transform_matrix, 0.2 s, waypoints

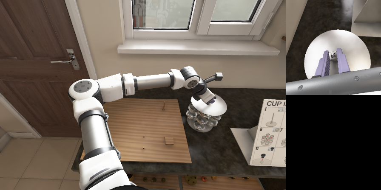R 613 -452 183, 2 -71 -71, -100 -3 -1, 18. Base. Head -15 43. Camera 250 -22 640, 71 -19 -68, -26 -97 0
matrix: 0.013 -1.000 0.023 0.613 -0.706 -0.025 -0.707 -0.452 0.708 -0.007 -0.706 0.183; gripper: 0.018
base: 0.000 0.000 0.000
head: -0.263 0.749

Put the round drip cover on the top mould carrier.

matrix: 0.017 -1.000 0.019 0.613 -0.707 -0.026 -0.707 -0.452 0.707 -0.001 -0.707 0.181; gripper: 0.032
head: -0.267 0.751
